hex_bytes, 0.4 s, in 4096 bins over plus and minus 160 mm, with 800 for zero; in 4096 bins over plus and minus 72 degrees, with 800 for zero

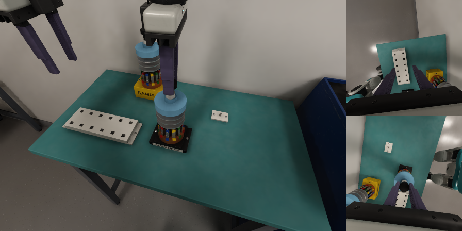R -7 236 307, 1 100 0, -19 0 -98, 32. L -302 235 401, 0 100 0, 27 0 96, 60. Base. Head 5 49. Camera 462, 0 75 66, 100 0 0

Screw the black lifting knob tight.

8027FD7F48008008008CC800800800800800800887800800800800800
